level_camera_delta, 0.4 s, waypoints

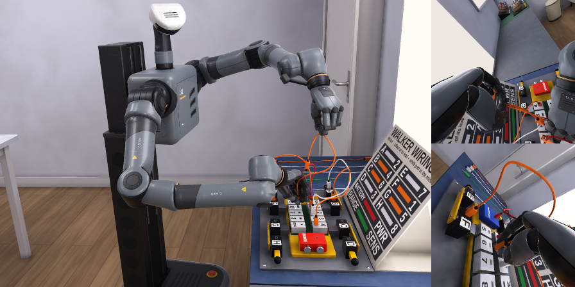R 224 544 1124, 43 90 10, 45 -31 84, 0, tips 15 42 122, 25 61 126, 6 51 124, -13 49 121. L 290 332 1097, 0 100 0, -29 1 96, 0, tips 17 -39 108, 24 -50 109, 6 -45 63, -14 -42 56. Base. Camera 623, -1 30 95, 100 5 0

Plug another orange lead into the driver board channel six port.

R505502516500500500500t506526488i498477491m500493496r500501500 L501501500500500500501t501489494i499511492m500500500r500500500 B500500500
